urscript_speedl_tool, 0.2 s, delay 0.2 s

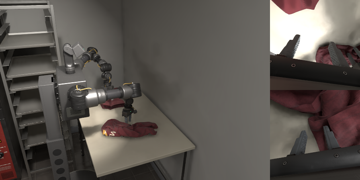R -51 1035 1567, -1 100 -1, -54 -1 -84, 41. L -238 936 1794, 7 97 -25, 90 -17 -40, 70. Base. Camera 1079, 0 43 90, 100 -1 0

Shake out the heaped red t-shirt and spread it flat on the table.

speedl(in_tool([0.002, -0.006, 0.041, 0.00, 0.00, 0.00]), a=5) # right
rq_move(167) # right
speedl(in_tool([0.000, 0.000, 0.000, 0.00, 0.00, 0.00]), a=5) # left
rq_move(94) # left
set_base([0.000, 0.000, 0.00])
